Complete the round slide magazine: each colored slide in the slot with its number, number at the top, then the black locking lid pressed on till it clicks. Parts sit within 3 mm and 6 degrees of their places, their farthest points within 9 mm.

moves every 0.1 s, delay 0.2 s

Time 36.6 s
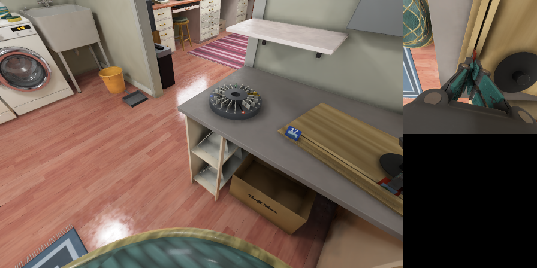C545 R630607305501600500583499556002e670555190

R498479500
R497471502e499493516
R492470507500501500500
R485476514500503500500
R475485524500504500500
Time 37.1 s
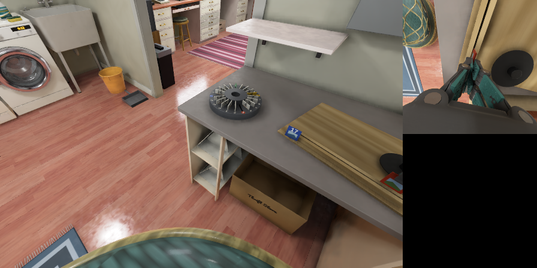C545 R629598305501600500583499556003e670553190

R467494533500505500500
R462499538500505500500e493490561
R459500540500506500500e491493563
R459500541500506500500e488494563
R459500541501506500500
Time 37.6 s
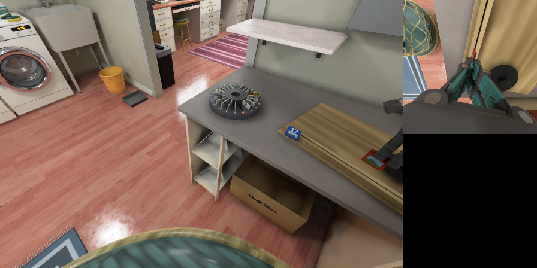C546 R616591319501600499587499550002e668544210

R459501541501506500500
R458501540501506501500
R458501540501506501500e477497557
R459500540501506500500e475500557
R460500541501506500500e472501556
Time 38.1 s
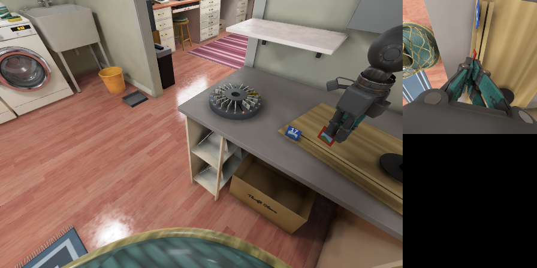C546 R595591342501600499592500539002e659537240

R459500541501506500500e470500553
R459500541501506500500e468501551
R459500541501506500500e466503550
R460501541501506500500
R460500541501506500500
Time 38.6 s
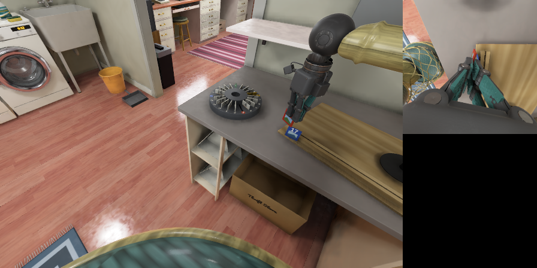C545 R573591365501600499596500529002e644534267

R460500541501506500500
R460501540501506500500
R464503536501505500500
R469505531501504500500e466514533
R479507522502503500500
